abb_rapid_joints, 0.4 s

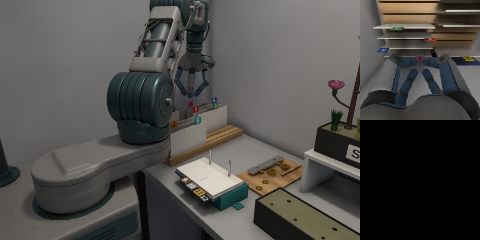R joints 1 -34 40 65 -18 70 -87, 613 309 176, -1 12 -99, -74 67 9, 25, tips 0 -22 157, 22 0 157, 0 22 157, -22 0 157. Torso joints 587. Base. Camera -48 -506 471, 56 75 -37, 80 -60 -2
MoveAbsJ [1.3,-34.3,40.3,65.0,-18.4,70.2,-86.9], vmax, fine, tool0;
g_MoveTo 24.6;
Set_thumb [0.0,-21.7,157.2];
Set_index [21.8,0.0,157.4];
Set_middle [0.0,21.9,157.0];
Set_ring [-21.9,0.0,157.3];
Set_torso [587.2];
Set_base [0.0,0.0,0.0];

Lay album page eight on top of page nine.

MoveAbsJ [-0.1,-38.8,45.5,64.0,0.1,70.5,-98.7], vmax, fine, tool0;
g_MoveTo 24.8;
Set_thumb [0.0,-22.3,157.3];
Set_index [21.4,0.0,156.9];
Set_ring [-22.5,0.0,157.3];
Set_base [0.1,0.0,0.0];
